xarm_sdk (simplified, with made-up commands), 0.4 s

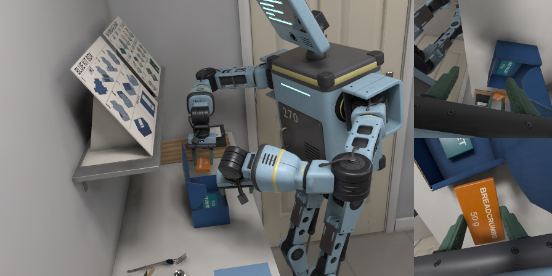R 390 -242 975, 7 0 -100, 89 -45 6, 57. L 425 127 1052, -25 -50 -83, 89 -45 0, 80. Base. Camera 881 1090 1759, -33 -84 -43, -91 41 -11
right.set_servo_cartesian([390.4, -241.9, 975.4, 176.8, -1.9, 63.1])
right.set_gripper_position(438)
left.set_servo_cartesian([424.9, 127.1, 1051.9, 179.8, 34.2, 63.0])
left.set_gripper_position(618)
base.move(0.0, 0.0, 0.0)

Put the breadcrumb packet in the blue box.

right.set_servo_cartesian([410.4, -146.0, 983.8, 177.5, -0.5, 69.0])
right.set_gripper_position(400)
left.set_servo_cartesian([425.0, 127.2, 1051.8, 179.7, 34.2, 63.0])
